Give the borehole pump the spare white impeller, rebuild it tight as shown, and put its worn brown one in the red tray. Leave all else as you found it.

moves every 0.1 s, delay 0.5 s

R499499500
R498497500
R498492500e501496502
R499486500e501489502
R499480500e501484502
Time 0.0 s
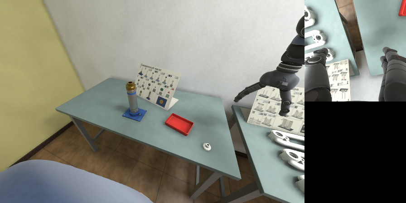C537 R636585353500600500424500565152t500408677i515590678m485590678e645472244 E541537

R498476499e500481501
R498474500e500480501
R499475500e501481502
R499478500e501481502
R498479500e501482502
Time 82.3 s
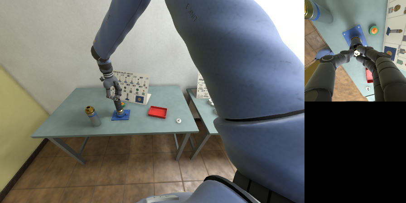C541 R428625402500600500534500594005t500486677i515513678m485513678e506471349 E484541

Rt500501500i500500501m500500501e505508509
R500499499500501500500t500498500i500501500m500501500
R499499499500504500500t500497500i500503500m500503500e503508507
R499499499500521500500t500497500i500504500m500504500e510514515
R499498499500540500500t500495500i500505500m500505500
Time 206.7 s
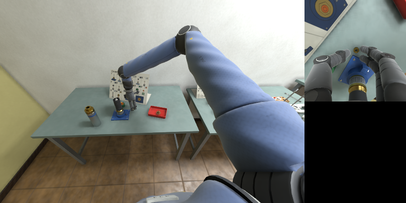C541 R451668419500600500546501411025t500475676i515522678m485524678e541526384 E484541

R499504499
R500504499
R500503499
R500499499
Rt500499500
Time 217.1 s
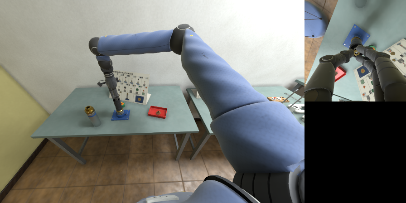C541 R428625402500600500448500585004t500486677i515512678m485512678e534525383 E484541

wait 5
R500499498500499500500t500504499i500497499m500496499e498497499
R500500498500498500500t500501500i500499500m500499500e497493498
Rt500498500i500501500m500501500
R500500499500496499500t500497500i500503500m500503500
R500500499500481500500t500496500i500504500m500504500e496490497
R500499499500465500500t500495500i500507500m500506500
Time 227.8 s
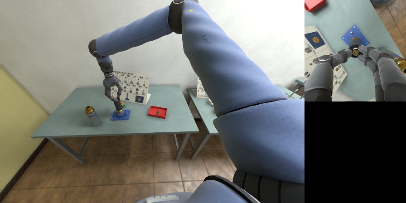C541 R428626403500600500438500421017t500480676i515519678m485519678e528502375 E484541

R498498498500449500500
R497498498500449500500
R499499498500447500500e486483486
R499499497500446501500
R499498498500446501500
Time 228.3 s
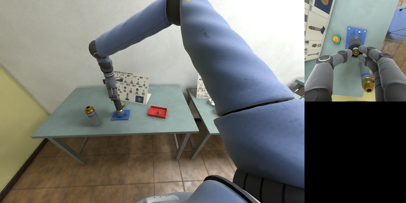C541 R428626403500600500524500403017t500480676i515519678m485519678e525494370 E484541

R499498497500446500500e483484484
R500499497500447500500
R500499498500447501500
R501499498500450501500e483487483
R500498498500452500500
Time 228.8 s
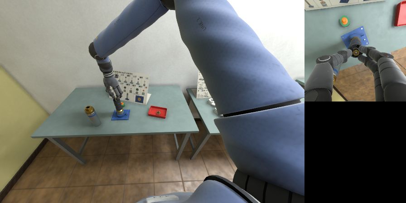C541 R427625403500600500595500468017t500480676i515519678m485519678e518483362 E484541

R500498498500452500500e488495491
R500499498500453500500e498502501
R502499499500457500500e501503503
R501499499500474500500
R499498499500492500500
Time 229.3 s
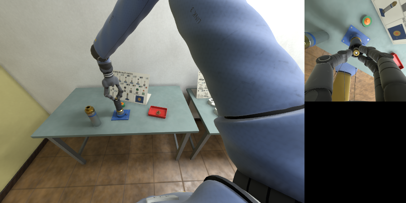C541 R427626402500600500578500563017t500480676i515519678m485519678e509474352 E484541

R498498498500499500500
hold
R500499499
hold
hold
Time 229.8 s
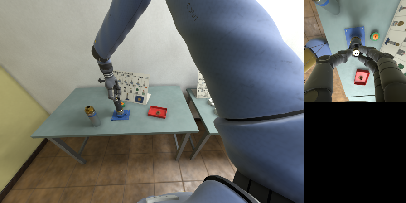C541 R428625402500600500512500599017t500480676i515519678m485519678e506471349 E484541

hold
hold
R499500499500499500500t500504501i500495500m500494500e502507507
R500501499e504509509
Rt500505500i500495500m500494500e502507507
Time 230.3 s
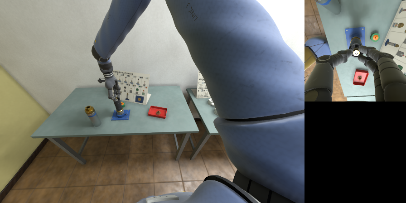C541 R428625402500600500511500599017t500480676i515519678m485519678e506471349 E484541

Rt500506500i500495500m500494500
Rt500501500i500495500m500494500
Rt500502499i500499499m500498499
Rt500505497i500497498m500496497
R499500498500503500500t500509496i500495497m500495497e501507505
R498499499500520500500t500510496i500493497m500493497e510514514
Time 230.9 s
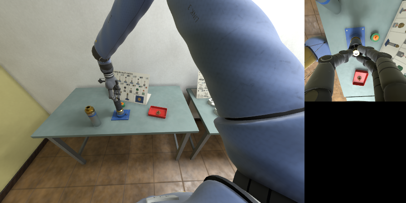C541 R428626402500600500510500599009t500483677i515515678m485514679e508472351 E484541

R498498499500539500500
R498498500500545500500t500508497i500494498
R498498500500544500500
R498498500501542499500e506514512
R498498500501547499500e505514511
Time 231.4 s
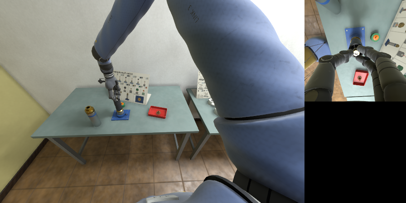C541 R428626402500600500512500599006t500485677i515514678m485512678e509473352 E484541

R498498500501551500500
R499499501500552500500
R500498501500552500500e509521515
R500498500500552500500
R500498500500552499500
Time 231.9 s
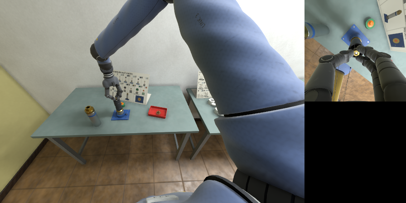C541 R427626402500600500578500563005t500485677i515513678m485512678e516481360 E484541

R501498500500551499500
R501499500501551500500e507521512
R501498500501551500500
R502498499500550499500
R501499499500549499500e504521510
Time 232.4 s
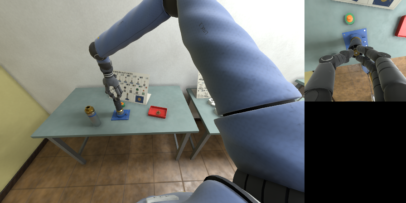C541 R427626403499600500595501470005t500485677i515513678m485512678e523490368 E484541

R501499499500550500500
R502498498500550500500e505518508
R502498498500548499500
R501498498500549499500
R501498497500549500500
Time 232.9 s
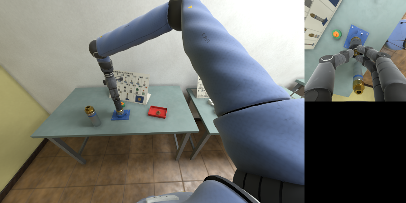C541 R428626403500600500529500404005t500485677i515513678m485512678e528501374 E484541

R501499497500549500500e502517506
R501498497500549499500
R500498496500548499500
R500499496500547500500e500516505
R500498497500547500500e500514504
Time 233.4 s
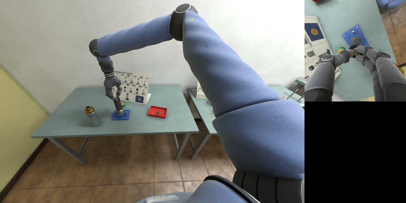C541 R428626403500600500440500420005t500485677i515513678m485512678e532510378 E484541

R499498497500547500500
R499499497500547500500
R498499497500545499500e497506501
R498498498500543499500
R498498498500532500500e498505501
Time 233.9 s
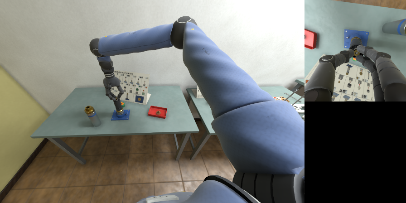C541 R429626403500600500400500501005t500486677i515513678m485512678e534519381 E484541

R499498498500515500500
hold
hold
hold
hold
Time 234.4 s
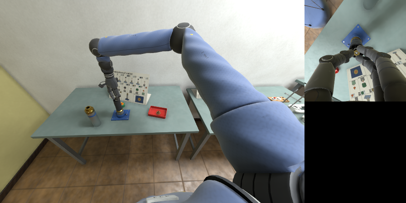C541 R428627402500600500436500577005t500486677i515513678m485512678e534524383 E484541

hold
R498497498
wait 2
Rt500506498i500495498m500495498e499497499
R499497498500499500500t500502499i500498499m500498499e498493498
Rt500499500i500501500m500501500e498494498
R499498498500496500500t500498500i500502500m500502500
R499497499500481500500t500497500i500503500m500503500e498488496
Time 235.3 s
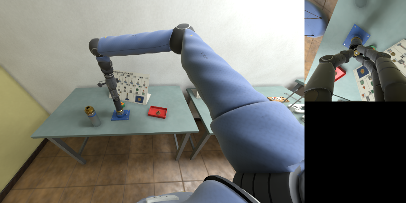C541 R428626402500600500446500584005t500485677i515513678m485512678e533524383 E484541

R499497499500465501500t500496500i500504500m500504500
R500497499500457500500t500496500i500504500m500506500e497485495
R501499500500454500500m500504500
R500498500500452500500i500501500e496486495
R500499500500451500500
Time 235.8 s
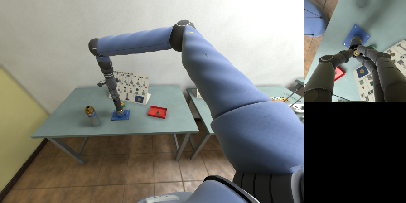C541 R428626402500600500444500583008t500484677i515515678m485514679e533521382 E484541

R499498500500451500500e495486494
R499499500500451500500
R499498500500452500500e494485493
R499499500500453500500
R498498500500457500500
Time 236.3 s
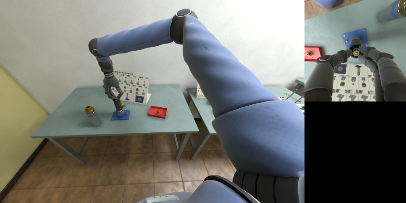C541 R428626402500600500402500517018t500479677i515519678m485520679e532512379 E484541

R499499500500459500500e496495497
R499498499500457501500
R498499499500453500500
R498499499500449500500e488484490
R497498498500449500500
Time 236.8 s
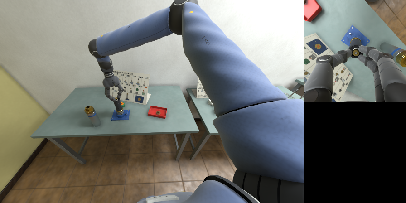C541 R428625403500600500427500432018t500479677i515519678m485520679e529503375 E484541

R498498498500449500500
R499499498500449500500e488483488
R499499498500448501500
R498498498500448501500
R498499498500448500500e484484485
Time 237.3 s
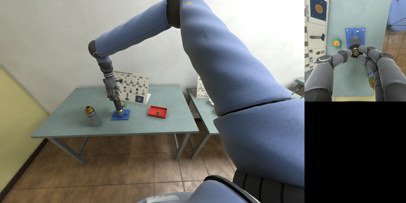C541 R427626403500600500505500400018t500479677i515519678m485520679e525496371 E484541

R499498497500447500500
R499498497500446500500
R500498497500446500500
R500499498500447501500e483485483
R501499498500449501500
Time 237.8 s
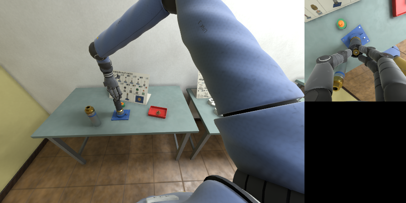C541 R427626403500600500586500449018t500479677i515519678m485520679e519486364 E484541

R500498498500451500500
R500498498500453500500e489496492
R501499498500453500500e497501499
R502499499500456500500e500503503
R500499499500473500500
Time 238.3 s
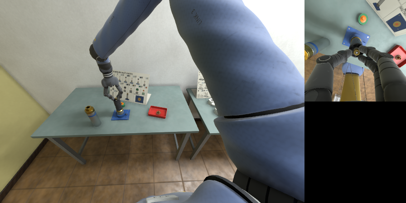C541 R427626402500600500588500547018t500479677i515519678m485520679e510475354 E484541

R499499499500491500500
R499499498
hold
Rt500505500i500495500m500494500
R500499499500500500500t500506500e502507506
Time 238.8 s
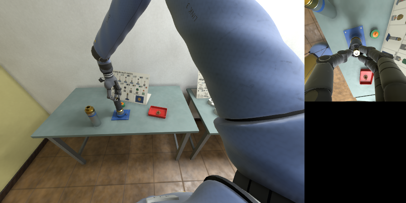C541 R428626402500600500519500598018t500479677i515519678m485520679e507471349 E484541

R500500499500499500500t500506500i500495500m500494500e504509509
Rt500506500i500494500
Rt500502499i500499499m500498499
Rt500504498i500498499m500496498
R499500498t500507496i500496497m500494497
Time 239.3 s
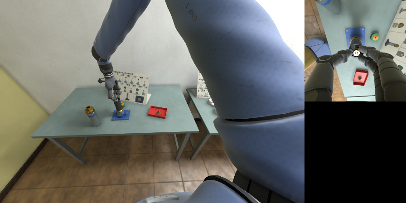C541 R428626402500600500511500599016t500480677i515518678m485519679e506471349 E484541

Rt500508496i500494497m500493497
R499499499500503500500t500507497i500495498m500494498e502507506
R499499499500521500500t500505498i500496499m500496498e510514515
R498499499500539500500m500495498
R498499499500545500500t500506498
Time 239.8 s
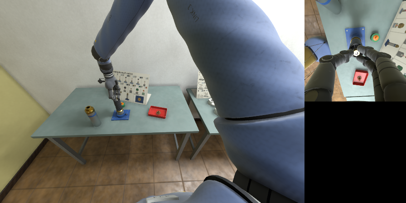C541 R428626402500600500510500599007t500485677i515514678m485514679e508472351 E484541

R499499499500543500500t500507497i500495498m500494498
R499498499500541499500m500493498e506514512
R499499499500546499500e504514511
R498499500500551500500m500494498
R499499500500552500500t500507497
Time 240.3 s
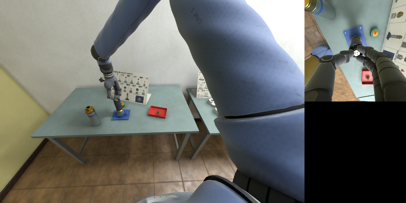C541 R427626402500600500539500592006t500486676i515514678m485514678e512476356 E484541

R500499500500552499500
R500499499500552499500e507521513
R500499499501552499500
R501498499501551499500
R501499499500552500500
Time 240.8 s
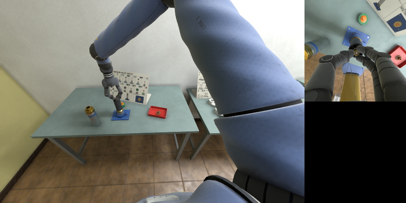C541 R427626402500600500596501528005t500486676i515513677m485513678e519484363 E484541

R501499499500550500500
R501499498500550499500e504520510
R501499498500549499500
R501499498500549499500
R501499498500549500500e503519508
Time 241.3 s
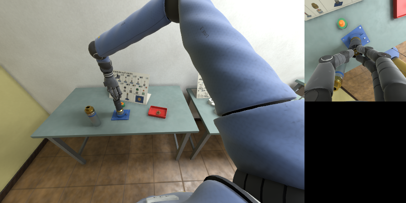C541 R427626403500600500576500435005t500485676i515513677m485512678e525494370 E484541

R501499497500548500500
R501499497500549499500
R501499497500549499500
R500499496500549499500e502517506
R500499496500549500500e501515505
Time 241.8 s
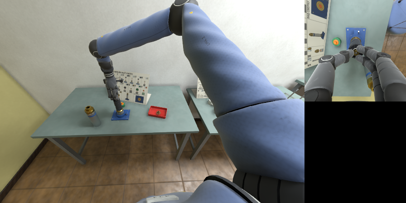C541 R428626403500600500491500400005t500485676i515512677m485512678e530505376 E484541

R500499496500548500500e501516505
R500499496500548500500e500517505
R499499496500547499500e499516504
R498499496500547499500e498517504
R498499497500547500500e499516504
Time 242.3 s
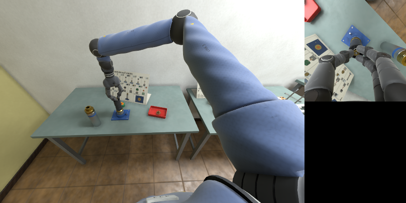C541 R428626403500600500414500448005t500485676i515512677m485512678e532514380 E484541

R498499497500544500500e499508502
R498499497500542500500e497505501
R498499498500532500500
R499499498500516500500
hold
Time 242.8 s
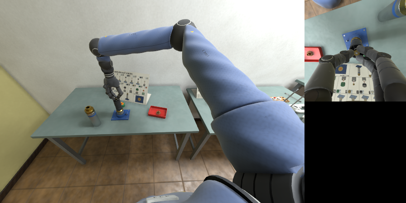C541 R429626402500600500407500536005t500486676i515513677m485513678e534522382 E484541

Rt500506498i500497499m500495498
Rt500505499i500498500m500496499
hold
Rt500504499m500497499
R499499499500499500500t500501499i500499499m500499499e497495498
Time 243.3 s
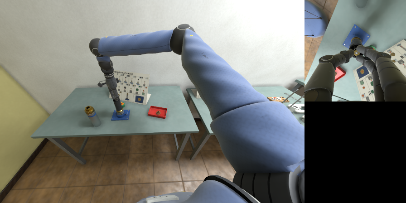C541 R428626402500600500447500585004t500486676i515513677m485513678e534525383 E484541

R499499499500498500500t500499500i500500499m500500499e496491497
R499499498t500498500i500502500m500502500
R499499498500497500500t500497500i500503500m500503500e497497499
R499498499500482500500t500496499i500504500m500504500e496487496
R500497499500466500500i500504500
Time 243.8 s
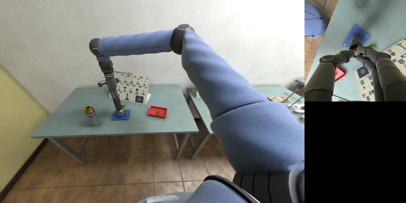C541 R428626402500600500447500585005t500486677i515514678m485514678e534525383 E484541

R500497499500457500500t500498500i500502500m500503500
R500498500500454500500t500498500e497488496
R500498500500452501500
R500499500500452500500t500499500i500501500e496487495
R500499500500452500500
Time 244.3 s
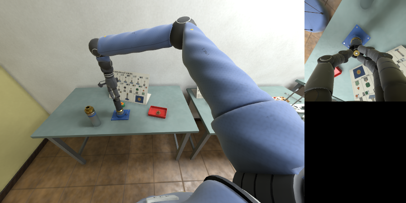C541 R428626402500600500430500572013t500482676i515517677m485517678e533519381 E484541

R498498500500452500500e493485493
R499499500500451500500
R499498500500453500500e493485493
R499498499500456501500
R498498499500458501500e496495497
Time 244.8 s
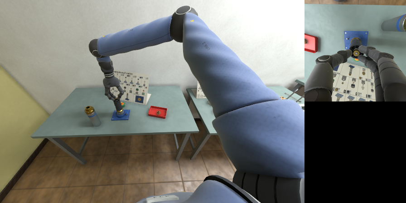C541 R428626402500600500400500492017t500479676i515519678m485519678e531511379 E484541

R498499499500455500500
R498499500500453500500
R498499499500450500500e490484490
R498499498500449500500
R498498498500449501500e489483489
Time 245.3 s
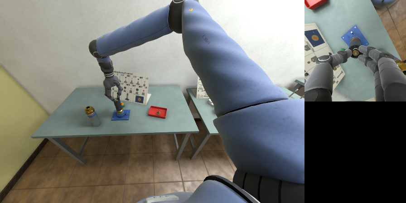C541 R428626403500600500444500417017t500479676i515519678m485519678e529502375 E484541

R499498498500448501500
R499498498500448501500
R499499498500448500500e485483486
R498499498500447500500
R498498497500447501500
